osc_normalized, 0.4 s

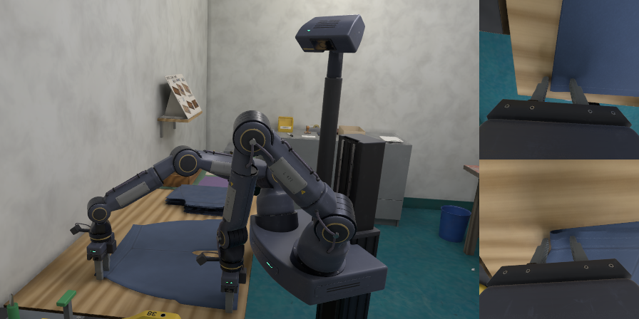R 671 -181 15, 0 0 -100, -40 -92 0, 42. L 318 96 14, 0 0 -100, -40 -92 0, 42. Base. Camera 634 986 716, -33 -90 -26, -94 34 4

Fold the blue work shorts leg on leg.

[-0.014, -0.030, 0.000, 0.000, 0.000, 0.000, 0.51, -0.016, -0.027, -0.001, 0.008, 0.004, 0.002, 0.52, 0.000, 0.000, 0.000]
